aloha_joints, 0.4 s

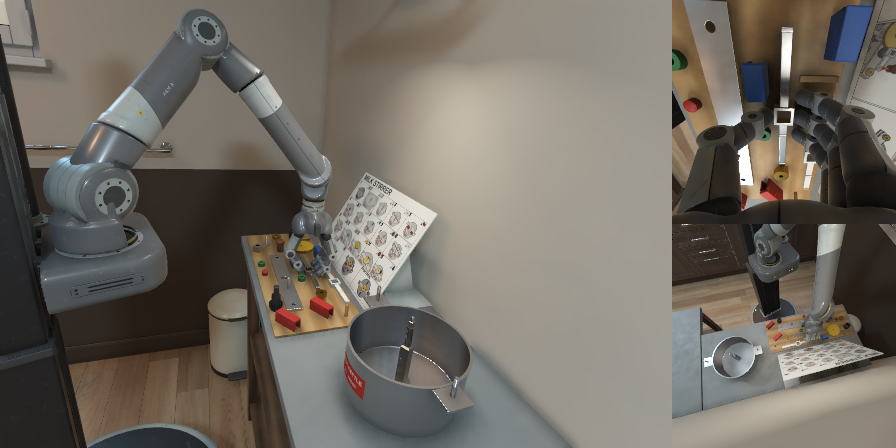R joints -26 37 -34 114 20 45 -21, 553 -15 32, 0 0 -100, 95 -32 0, 26, tips 0 -26 175, 30 23 178, 0 23 178, -30 23 178. Torso joints 778. Camera 24 -788 525, 58 73 -36, 80 -59 9
[-0.462, 0.646, -0.595, 1.983, 0.357, 0.792, -0.367, 0.17, 0.000, -0.026, 0.175, 0.030, 0.023, 0.178, 0.000, 0.023, 0.178, -0.030, 0.023, 0.178, 0.778]

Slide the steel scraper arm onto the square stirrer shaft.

[-0.461, 0.646, -0.595, 1.983, 0.357, 0.793, -0.367, 0.18, 0.000, -0.027, 0.175, 0.030, 0.017, 0.178, 0.000, 0.024, 0.179, -0.030, 0.016, 0.178, 0.778]
